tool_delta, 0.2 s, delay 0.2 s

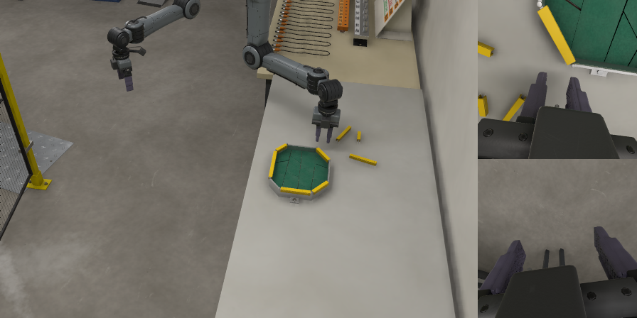R -474 1242 1909, 0 100 0, -46 0 89, 94. L 318 1231 1524, 0 100 0, -98 0 20, 29. Base. Camera 1301, 0 66 75, 100 -1 0

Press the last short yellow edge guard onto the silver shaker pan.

R500500500 L415404499500500503500 B500500500
